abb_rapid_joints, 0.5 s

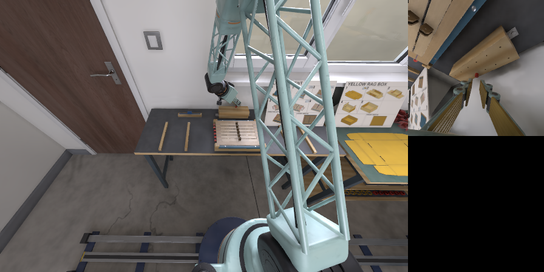R joints -13 43 113 -90 39 -36, 873 -25 107, 45 -55 -71, 77 64 0, 24. Torso joints 13. Base. Head 0 50. Camera 57 210 707, 64 0 -77, 0 -100 0
MoveAbsJ [-13.0,42.8,112.9,-89.9,39.3,-35.6], vmax, fine, tool0;
g_MoveTo 23.8;
Set_torso [12.6];
Set_base [0.0,0.0,0.0];
Set_head [0.0,50.3];

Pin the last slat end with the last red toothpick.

MoveAbsJ [-12.9,43.6,113.2,-91.1,39.2,-34.0], vmax, fine, tool0;
